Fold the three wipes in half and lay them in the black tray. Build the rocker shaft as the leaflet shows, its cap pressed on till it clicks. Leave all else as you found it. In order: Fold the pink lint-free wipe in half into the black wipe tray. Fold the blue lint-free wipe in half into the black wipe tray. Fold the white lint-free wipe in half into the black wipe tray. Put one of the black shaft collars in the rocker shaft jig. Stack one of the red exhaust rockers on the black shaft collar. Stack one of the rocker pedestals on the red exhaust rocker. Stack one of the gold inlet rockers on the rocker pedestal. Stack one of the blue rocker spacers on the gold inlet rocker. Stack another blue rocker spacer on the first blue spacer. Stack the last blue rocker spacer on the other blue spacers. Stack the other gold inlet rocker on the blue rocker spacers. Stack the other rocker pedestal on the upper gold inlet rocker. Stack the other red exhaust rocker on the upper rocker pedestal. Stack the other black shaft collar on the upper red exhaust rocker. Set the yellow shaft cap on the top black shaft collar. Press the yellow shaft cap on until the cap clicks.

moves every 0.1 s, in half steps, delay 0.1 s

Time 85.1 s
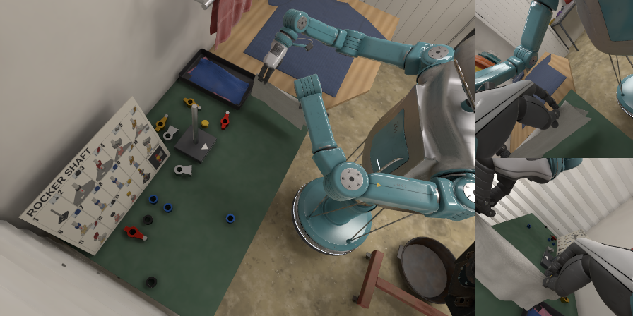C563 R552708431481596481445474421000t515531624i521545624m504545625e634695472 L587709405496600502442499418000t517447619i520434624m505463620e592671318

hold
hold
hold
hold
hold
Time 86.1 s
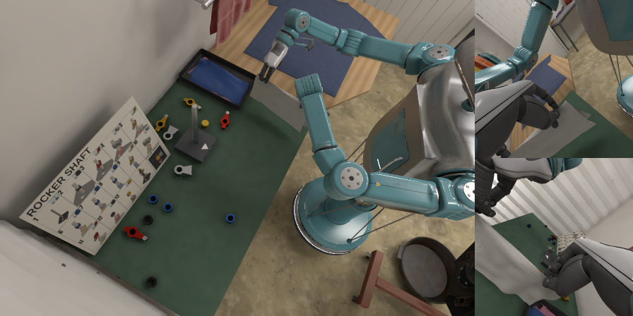C563 R552708431481596482445474421000t515531624i521545624m504545625e636694473 L587709405496600503442500418000t517447619i520434624m505463620e592671319

hold
hold
hold
hold
hold
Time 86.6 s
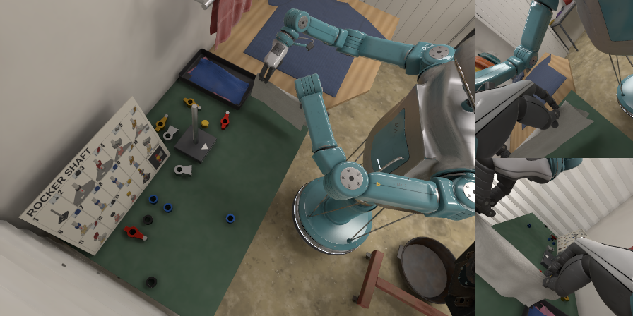C563 R552708431481596482445474421000t515531624i521545624m504545625e636694473 L587709405496600503442500418000t517447619i520434624m505463620e592671319

hold
hold
hold
hold
hold
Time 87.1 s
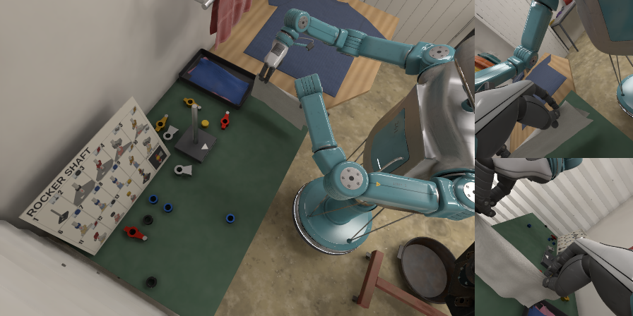C563 R552708431481596482445474421000t515531624i521545624m504545625e636694473 L587709405496600503442500418000t517447619i520434624m505463620e592671319

hold
R498500496496500505500 L500500497503498500500
R498500493492498509500 L498500493507496501500
R496500489486498514500 L495502491513494500500
R493500487482498519500 L496502489516492500500
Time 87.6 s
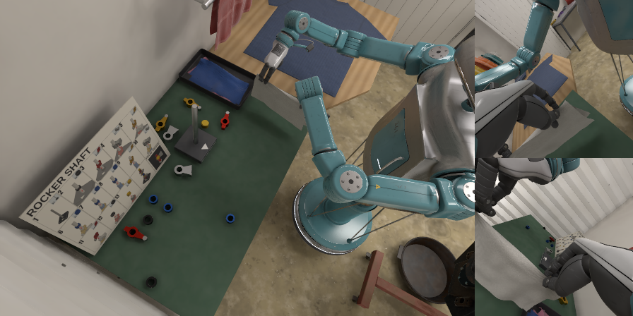C563 R551708430477595478447469421000t515531624i521545624m504545625e637696473 L587709404495600506444503417000t517447619i520434624m505463620e592672317

R493500487481498520500 L496502489516492500500
R493500487482496522500 L496500489516492500500
R493500487484496520500 L496502489516492500500
R491502485482498519500 L496502486517492501500
R493502484481498520500 L496502486517490501500
